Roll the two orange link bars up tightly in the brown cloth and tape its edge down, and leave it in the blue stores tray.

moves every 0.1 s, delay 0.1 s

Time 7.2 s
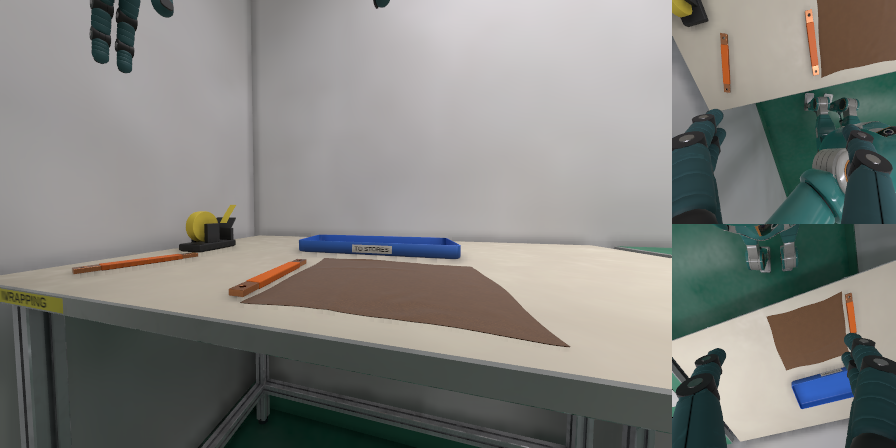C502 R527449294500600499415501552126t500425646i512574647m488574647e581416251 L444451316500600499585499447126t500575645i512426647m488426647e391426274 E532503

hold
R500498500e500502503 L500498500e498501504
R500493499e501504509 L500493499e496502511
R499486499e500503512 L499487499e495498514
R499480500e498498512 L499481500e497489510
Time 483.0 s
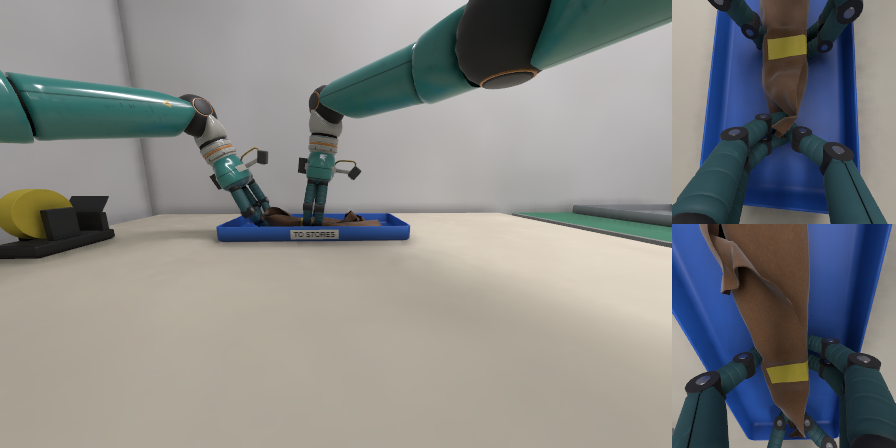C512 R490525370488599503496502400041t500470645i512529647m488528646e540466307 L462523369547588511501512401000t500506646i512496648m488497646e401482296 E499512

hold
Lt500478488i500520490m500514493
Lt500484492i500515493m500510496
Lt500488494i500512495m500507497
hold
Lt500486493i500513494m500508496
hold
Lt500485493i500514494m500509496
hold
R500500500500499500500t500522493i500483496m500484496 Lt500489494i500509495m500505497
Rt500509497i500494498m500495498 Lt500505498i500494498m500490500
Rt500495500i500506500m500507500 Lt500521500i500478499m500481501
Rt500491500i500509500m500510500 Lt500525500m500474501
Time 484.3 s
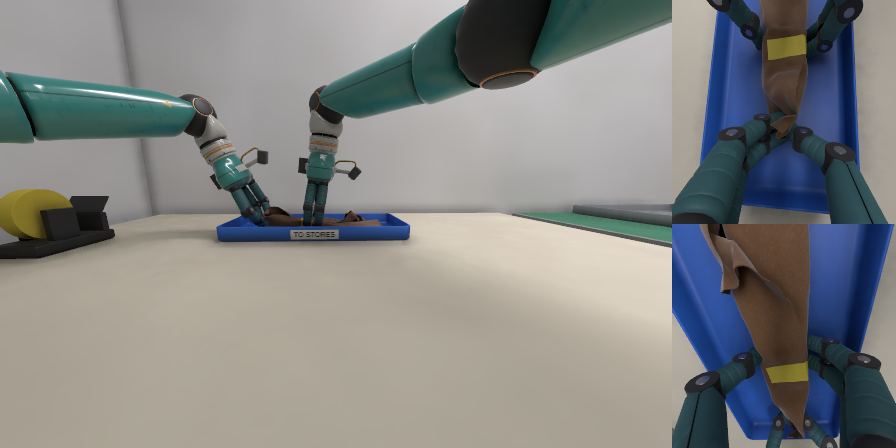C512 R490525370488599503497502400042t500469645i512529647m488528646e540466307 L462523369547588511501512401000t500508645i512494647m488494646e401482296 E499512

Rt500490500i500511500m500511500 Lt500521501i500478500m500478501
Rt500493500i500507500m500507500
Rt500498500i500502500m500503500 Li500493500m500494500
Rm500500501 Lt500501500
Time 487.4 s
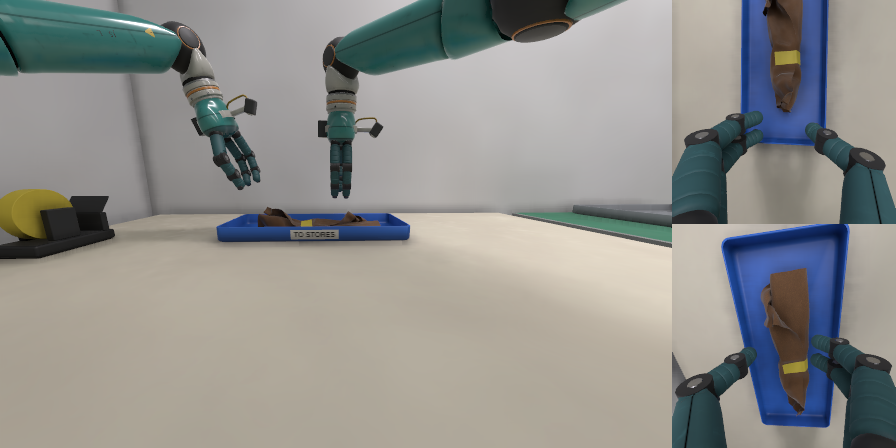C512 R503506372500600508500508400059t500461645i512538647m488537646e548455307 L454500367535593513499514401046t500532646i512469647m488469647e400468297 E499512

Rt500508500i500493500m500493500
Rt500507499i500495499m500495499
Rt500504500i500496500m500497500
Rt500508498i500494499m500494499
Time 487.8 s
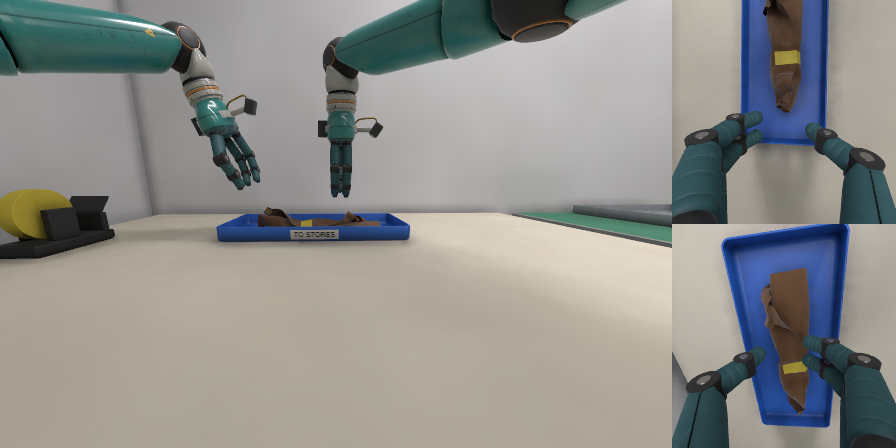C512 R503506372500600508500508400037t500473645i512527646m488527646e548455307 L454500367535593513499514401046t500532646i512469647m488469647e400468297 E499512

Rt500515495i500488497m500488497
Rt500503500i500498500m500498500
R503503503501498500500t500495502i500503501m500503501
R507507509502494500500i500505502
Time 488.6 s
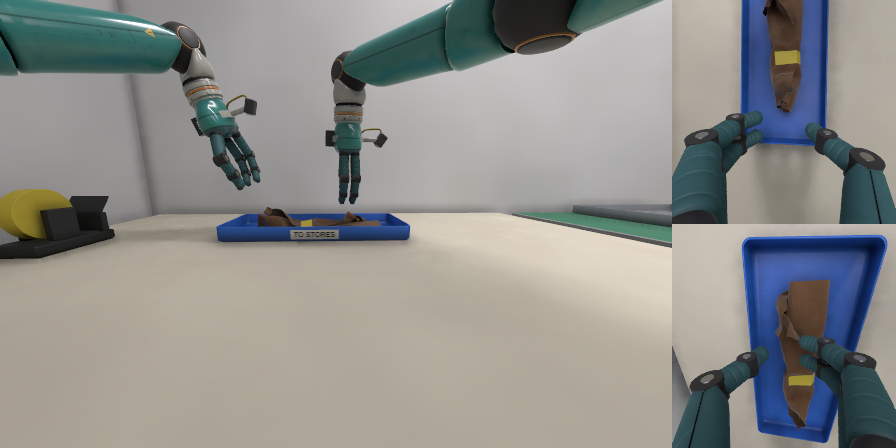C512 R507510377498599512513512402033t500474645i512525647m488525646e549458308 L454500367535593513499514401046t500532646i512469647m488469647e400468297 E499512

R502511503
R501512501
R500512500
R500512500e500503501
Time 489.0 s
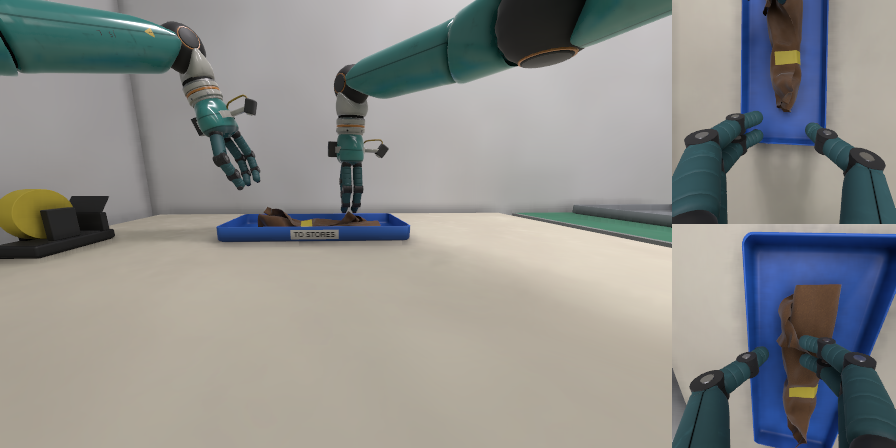C512 R508516378498599513515513402033t500474645i512525647m488525646e550461308 L454500367535593513499514401046t500532646i512469647m488469647e400468297 E499512

R500509500e500501501
hold
R500502500
R500498501500500500500
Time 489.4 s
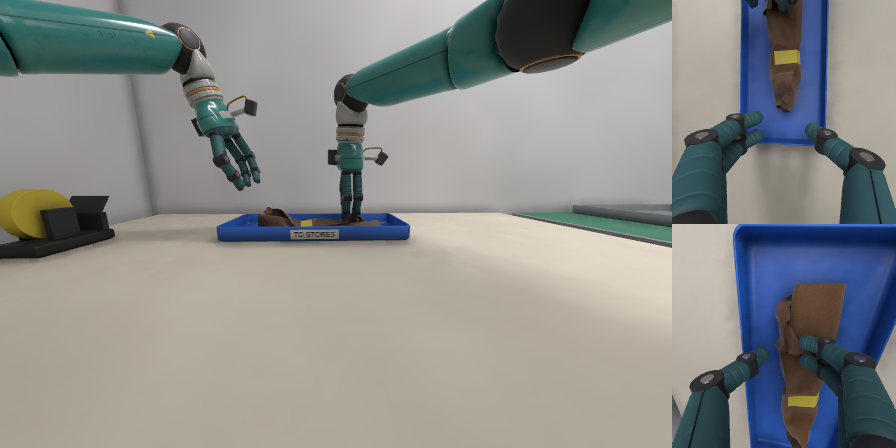C512 R508519378498599513515513402033t500474645i512525647m488525646e551462309 L454500367535593513499514401046t500532646i512469647m488469647e400468297 E499512

R500500500
hold
hold
Rt500501500i500499500
R502502500t500505500i500495500m500495500
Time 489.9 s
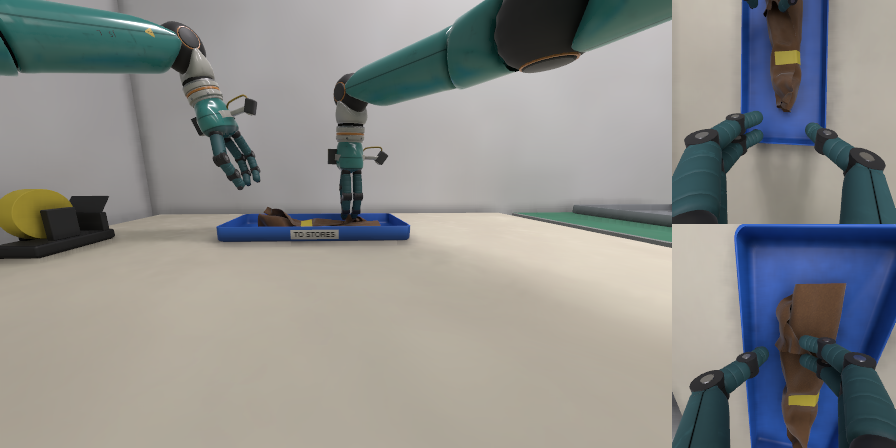C512 R508519378498599513515513402033t500474645i512525647m488525646e550462308 L454500367535593513499514401046t500532646i512469647m488469647e400468297 E499512

R504503500
R504504499t500505500i500495500m500495500
R504504499t500505500i500495500m500495500
R502503499t500505500i500495500m500495500
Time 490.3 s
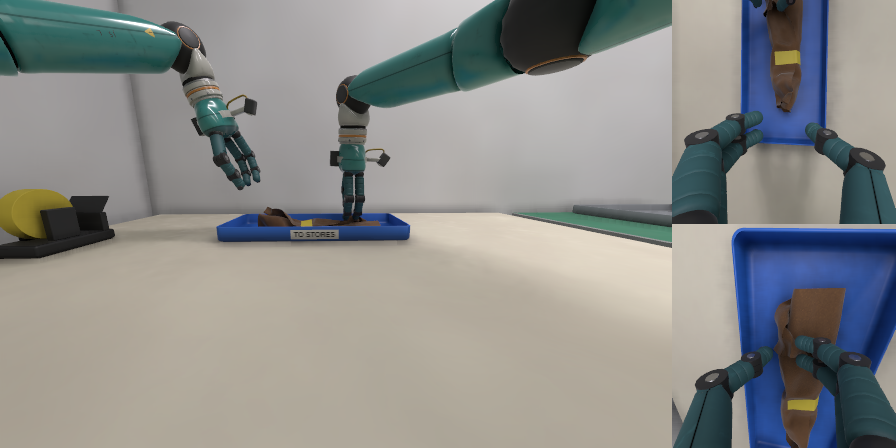C512 R509520377498599513515513402022t500481645i512519647m488520646e553463309 L454500367535593513499514401046t500532646i512469647m488469647e400468297 E499512

R501501498t500505500i500495500m500495500
Rt500505500i500495500m500495500
R501501498t500505500i500495500m500495500
Rt500505500i500495500m500495500
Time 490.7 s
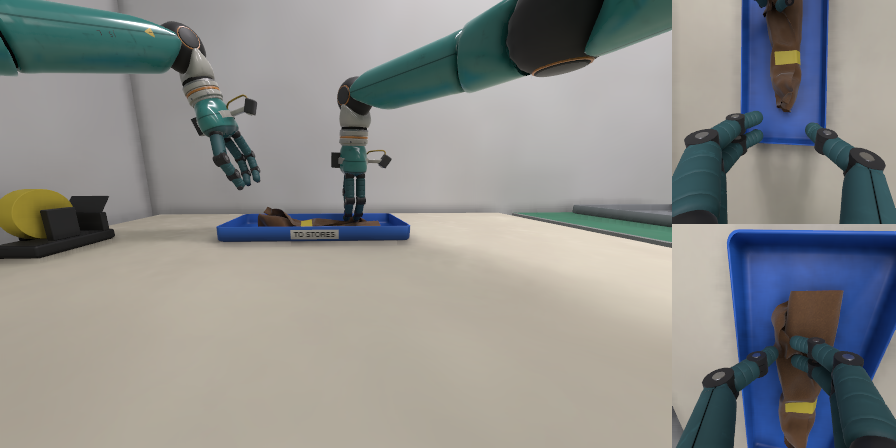C512 R510521377498599513515513402010t500487645i512513647m488514647e554463309 L454500367535593513499514401046t500532646i512469647m488469647e400468297 E499512

R501501498t500505500i500495500m500495500
R500500498t500505500i500495500m500495500
R500500498t500505500i500495500m500495500
Rt500505500i500494500m500495500
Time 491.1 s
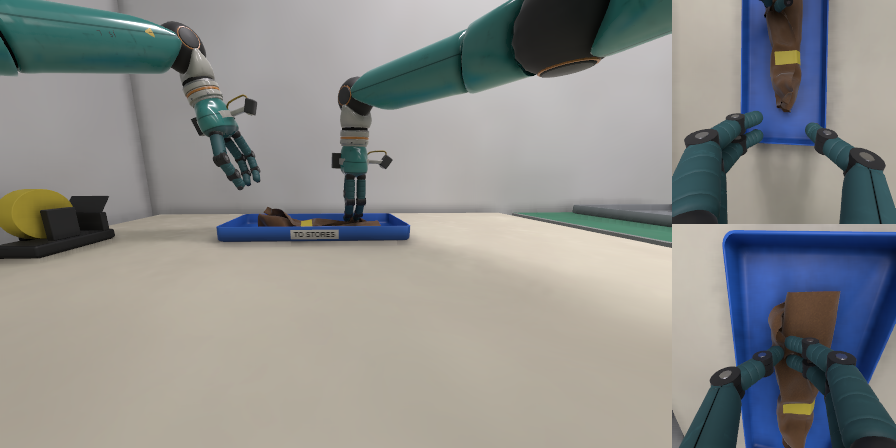C512 R510521376498599513515513402000t500493645i512508647m488508647e555463309 L454500367535593513499514401046t500532646i512469647m488469647e400468297 E499512

Rt500505500i500494500m500495500
Rt500505500i500494500m500494500
Rm500493499
Rt500508496i500492496m500493497
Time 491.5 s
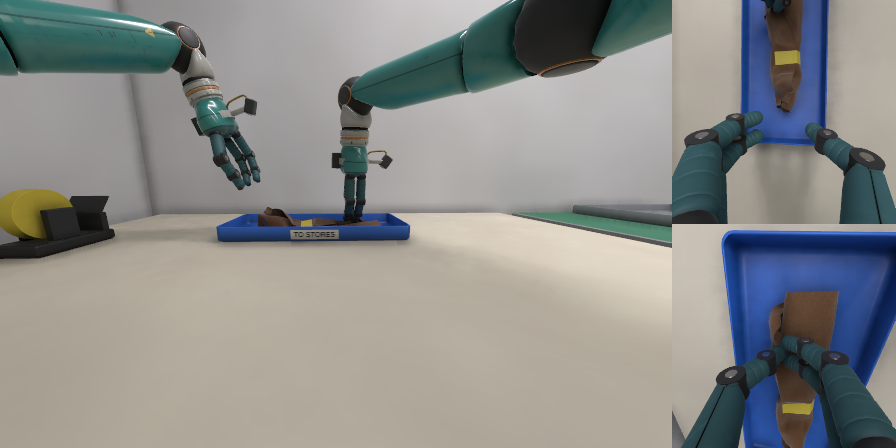C512 R510521376498599513515513402000t500494647i512505648m488506648e556463309 L454500367535593513499514401046t500532646i512469647m488469647e400468297 E499512

Rt500516492i500486493m500487494
Rt500521488i500482491m500483491
Rm500484492
Rt500518490i500487493
hold
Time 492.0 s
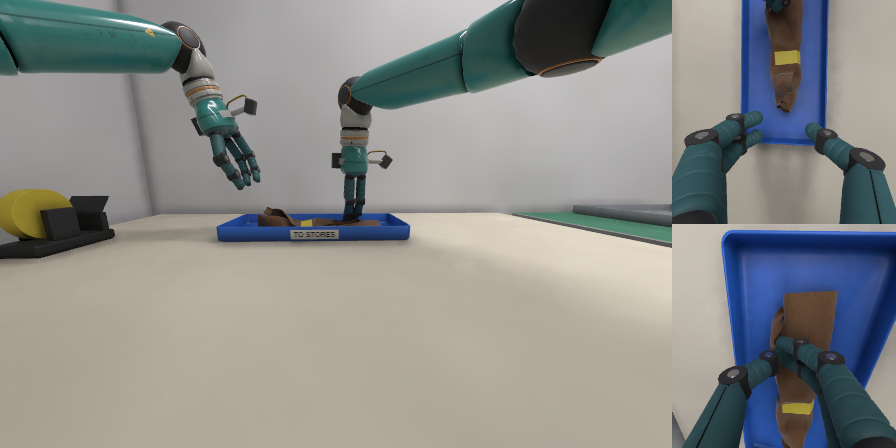C512 R510521376498599513515513402000t500497645i512500646m488504647e556463309 L454500367535593513499514401046t500532646i512469647m488469647e400468297 E499512

hold
hold
hold
hold
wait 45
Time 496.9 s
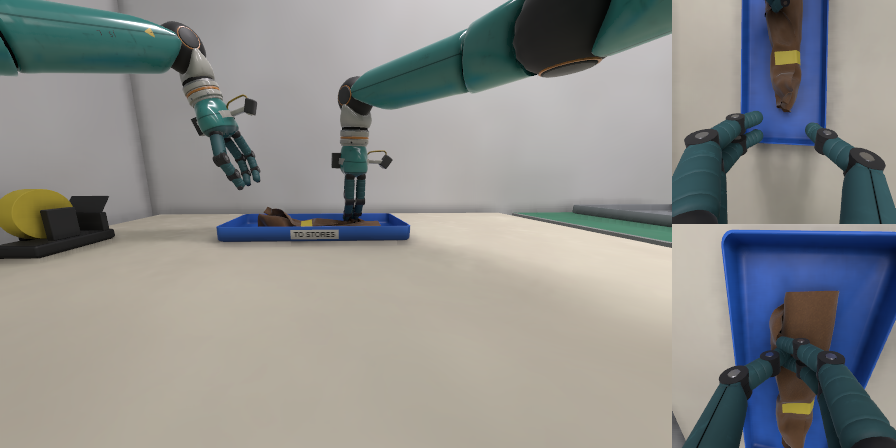C512 R510521376498599513515513402000t500498645i512500646m488503647e556463309 L454500367535593513499514401046t500532646i512469647m488469647e400468297 E499512

hold
hold
hold
hold
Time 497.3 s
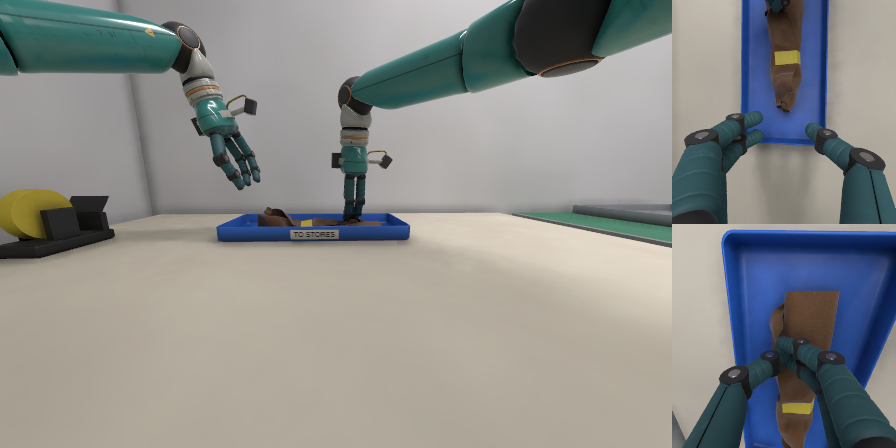C512 R510521376498599513515513402000t500499645i512500646m488503647e556463309 L454500367535593513499514401046t500532646i512469647m488469647e400468297 E499512

hold
hold
R501498498503501500500
R502497494506501501500
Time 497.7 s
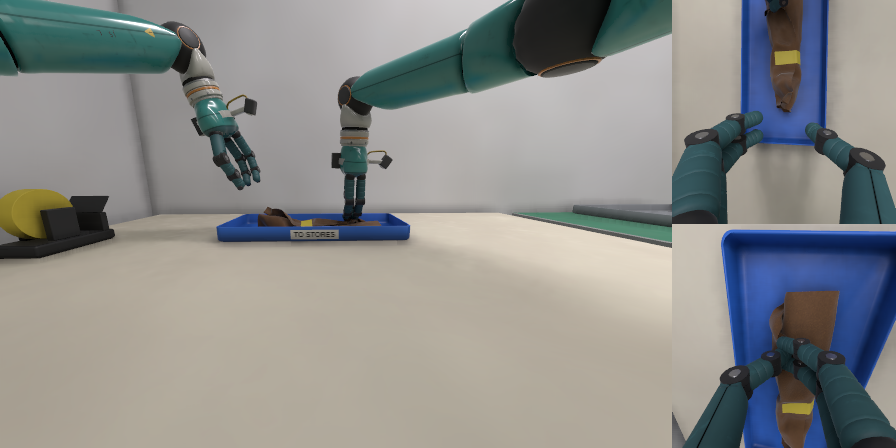C512 R510521376498599513515513402000t500500644i512500646m488500646e556463309 L454500367535593513499514401046t500532646i512469647m488469647e400468297 E499512

R503496493507501502500m500490494
R503496493507500502500
R502496493507500501500
R502497493507501501500
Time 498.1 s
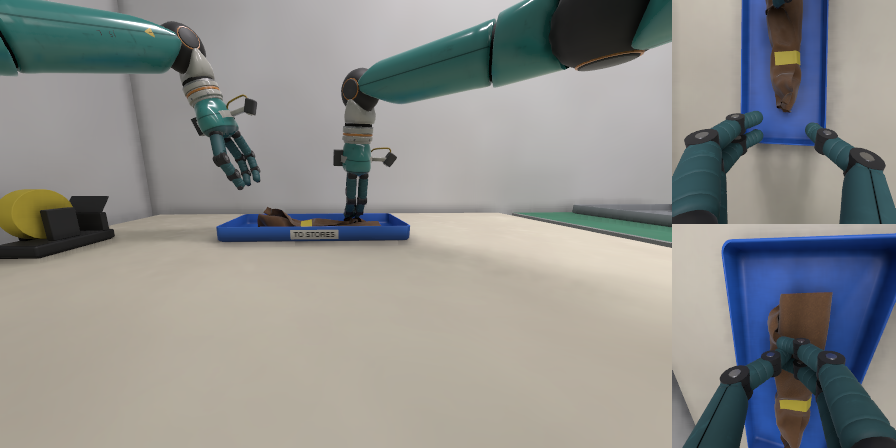C512 R510519374497597522513523404000t500500644i512500646m488499645e566461308 L454500367535593513499514401046t500532646i512469647m488469647e400468297 E499512

R502498495
hold
R500500500500500500500
hold
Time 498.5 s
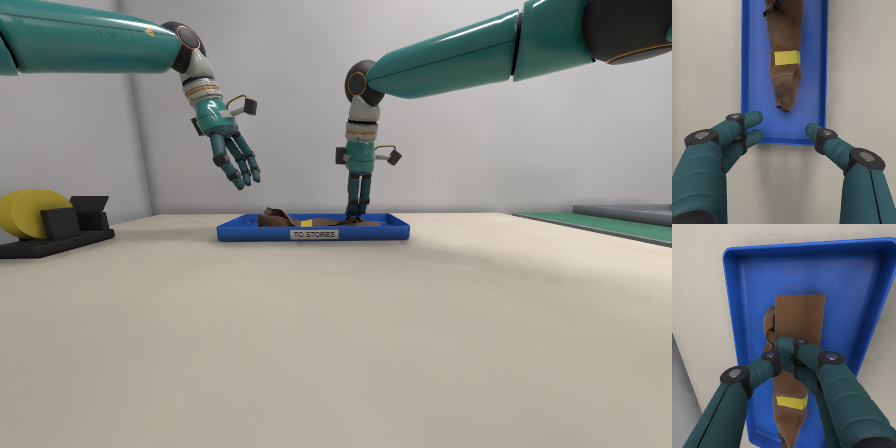C512 R511518372496596529512529405000t500500644i512500646m488499645e571460308 L454500367535593513499514401046t500532646i512469647m488469647e400468297 E499512

Rt500495501i500504500m500505501
hold
hold
Rt500498500i500501500m500502500
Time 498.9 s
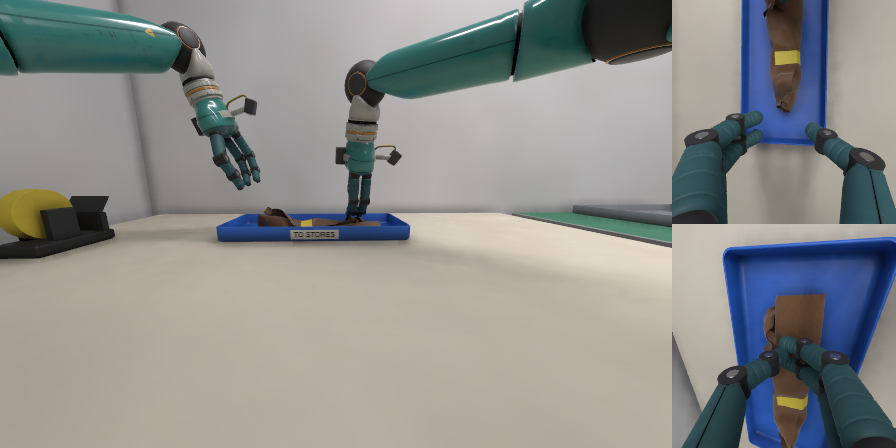C512 R511518372496596529512529405000t500498644i512503646m488502645e571460308 L454500367535593513499514401046t500532646i512469647m488469647e400468297 E499512

hold
Rm500502501
Rt500498500i500499500
Ri500499500m500502501
Ri500501500
Ri500501500
Rt500498500m500503501 L500500499
R499496502498500500500t500493501i500506501m500508501 L500498491
R497492503496501500500t500482502i500516502m500518502 L499495483
R495489503495501499500t500475502i500520502m500524502 L498494479
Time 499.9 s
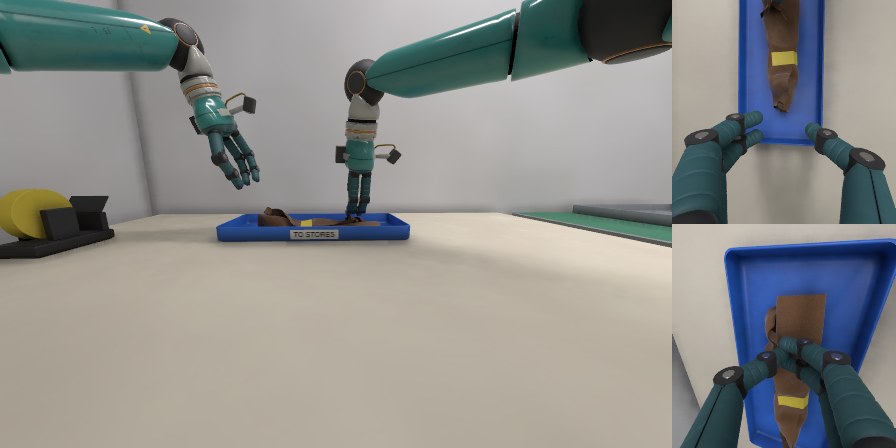C512 R511517372496597526512526404000t500491644i512508646m488508646e569460308 L454499363535593513499514401046t500532646i512469647m488469647e397468295 E499512

R495489502495501499500t500480501i500519501m500520501 L498494478
R495489503495501499500t500489500 L498494477500500500500
R496490504495501499500m500505500 L498494478
R496490503495501500500t500499500i500502500 L499494478
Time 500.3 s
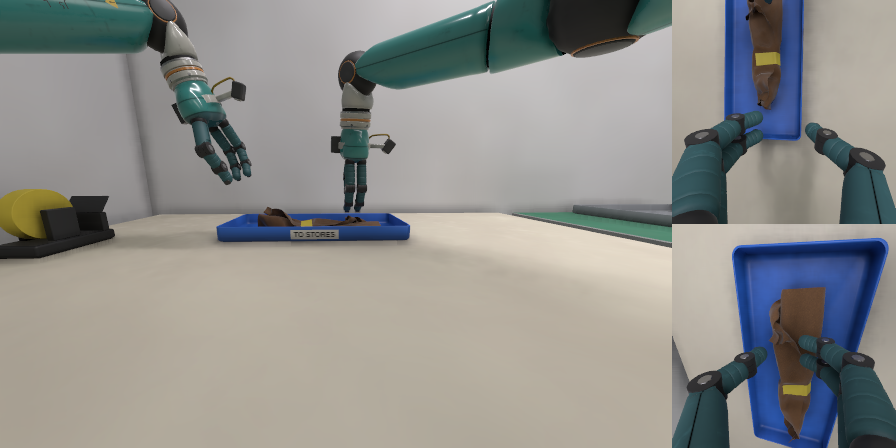C512 R509513373498598519511519403036t500472645i512525647m488526647e563458308 L453497354534593513499514401046t500532646i512469647m488469647e392467291 E499512

R496490503495501500500t500501500 L499495479500500500500
R498494502m500499499 L499496486
Ri500499499
R500500500m500499500
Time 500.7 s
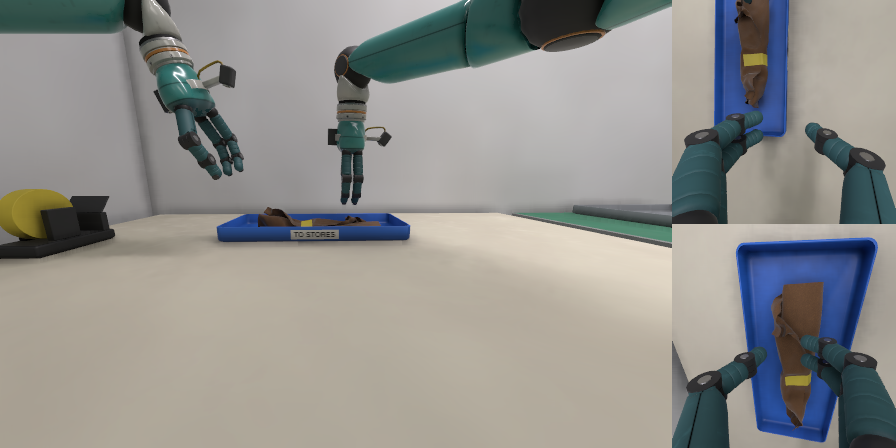C512 R508509374498599514510514401036t500472645i512526647m488526647e556457308 L453495347534593514499515401046t500532646i512469647m488469647e387466287 E499512

Rt500501500
R500499500
R502499500 L502500501 B500500501
R506500500500501500500 L505500502 B500500504
